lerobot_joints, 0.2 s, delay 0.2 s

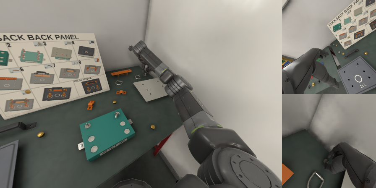R joints 91 38 -56 53 28 -103 79, 660 -483 869, 0 0 -100, 18 -98 0, 11, tips 15 29 125, 15 65 126, 7 43 74, -10 40 66, -21 39 59. L joints 12 121 40 106 114 -82 34, 415 327 1139, 0 0 -100, -100 0 0, 96, tips 15 12 123, 21 -106 124, 4 -106 125, -13 -107 122, -28 -104 102. Torso joints 157. Base. Head -35 33. Camera 169 -51 1239, 56 -48 -67, -56 -82 12
{"right_j1.pos": 91.4, "right_j2.pos": 38.1, "right_j3.pos": -55.9, "right_j4.pos": 53.4, "right_j5.pos": 27.8, "right_j6.pos": -102.7, "right_j7.pos": 79.2, "right_grip.pos": 11, "right_thumb_x.pos": 15.1, "right_thumb_y.pos": 28.6, "right_thumb_z.pos": 124.8, "right_index_x.pos": 15.1, "right_index_y.pos": 65.1, "right_index_z.pos": 125.9, "right_middle_x.pos": 6.7, "right_middle_y.pos": 43.2, "right_middle_z.pos": 74.4, "right_ring_x.pos": -9.8, "right_ring_y.pos": 40.1, "right_ring_z.pos": 65.8, "right_little_x.pos": -21.5, "right_little_y.pos": 39.4, "right_little_z.pos": 59.3, "left_j1.pos": 12.2, "left_j2.pos": 121.2, "left_j3.pos": 39.9, "left_j4.pos": 106.2, "left_j5.pos": 113.5, "left_j6.pos": -82.3, "left_j7.pos": 34.4, "left_grip.pos": 100, "left_thumb_x.pos": 15.0, "left_thumb_y.pos": 12.0, "left_thumb_z.pos": 123.1, "left_index_x.pos": 21.1, "left_index_y.pos": -105.6, "left_index_z.pos": 124.2, "left_middle_x.pos": 4.0, "left_middle_y.pos": -106.2, "left_middle_z.pos": 125.3, "left_ring_x.pos": -12.6, "left_ring_y.pos": -106.9, "left_ring_z.pos": 121.5, "left_little_x.pos": -28.1, "left_little_y.pos": -104.4, "left_little_z.pos": 102.2, "t1.pos": 156.5, "forward.pos": 0.0, "left.pos": 0.0, "turn_left.pos": 0.0, "pan.pos": -35.0, "tilt.pos": 32.9}

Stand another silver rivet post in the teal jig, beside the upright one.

{"right_j1.pos": 91.4, "right_j2.pos": 38.1, "right_j3.pos": -55.9, "right_j4.pos": 53.5, "right_j5.pos": 27.8, "right_j6.pos": -102.7, "right_j7.pos": 79.2, "right_grip.pos": 0, "right_thumb_x.pos": 15.2, "right_thumb_y.pos": 39.9, "right_thumb_z.pos": 124.4, "right_index_x.pos": 16.9, "right_index_y.pos": 52.5, "right_index_z.pos": 125.6, "right_middle_x.pos": 6.6, "right_middle_y.pos": 43.2, "right_middle_z.pos": 74.6, "right_ring_x.pos": -9.9, "right_ring_y.pos": 40.1, "right_ring_z.pos": 65.4, "right_little_x.pos": -21.0, "right_little_y.pos": 39.4, "right_little_z.pos": 58.5, "left_j1.pos": 12.2, "left_j2.pos": 121.2, "left_j3.pos": 39.9, "left_j4.pos": 106.2, "left_j5.pos": 113.5, "left_j6.pos": -82.3, "left_j7.pos": 34.4, "left_grip.pos": 100, "left_thumb_x.pos": 15.0, "left_thumb_y.pos": 12.0, "left_thumb_z.pos": 123.1, "left_index_x.pos": 21.1, "left_index_y.pos": -105.6, "left_index_z.pos": 124.2, "left_middle_x.pos": 4.0, "left_middle_y.pos": -106.2, "left_middle_z.pos": 125.3, "left_ring_x.pos": -12.6, "left_ring_y.pos": -106.9, "left_ring_z.pos": 121.5, "left_little_x.pos": -28.2, "left_little_y.pos": -104.4, "left_little_z.pos": 102.2, "t1.pos": 156.5, "forward.pos": -0.1, "left.pos": 0.0, "turn_left.pos": 0.0, "pan.pos": -35.0, "tilt.pos": 32.9}
